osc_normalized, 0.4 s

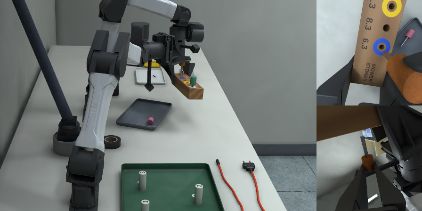R 359 258 210, 86 52 -4, -52 85 -4, 19. L 369 288 120, 0 -31 -95, -97 -22 7, 50. Camera 136 -1456 744, 8 92 -38, 100 -7 4

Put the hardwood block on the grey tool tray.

[0.025, -0.011, -0.010, -0.004, 0.002, -0.001, 0.77, 0.000, 0.000, 0.000, 0.000, 0.000, 0.000, -0.05]
